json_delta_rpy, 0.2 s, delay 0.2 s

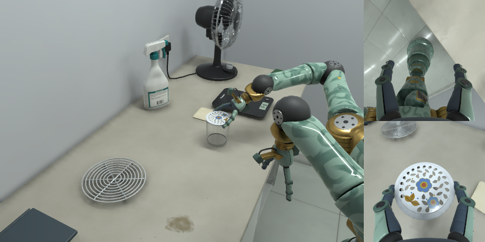R 324 -421 97, 80 -5 -60, -6 -100 0, 81, tips 0 -47 96, 0 45 97. L 355 -51 168, 0 0 -100, 0 -100 0, 83, tips 0 50 96, 0 -49 97. Camera 694 352 643, -25 -80 -55, -95 30 0

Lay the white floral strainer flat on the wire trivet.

{"right": {"position": {"x": -0.1, "y": 0.3, "z": 8.9}, "grip": 0.78}}
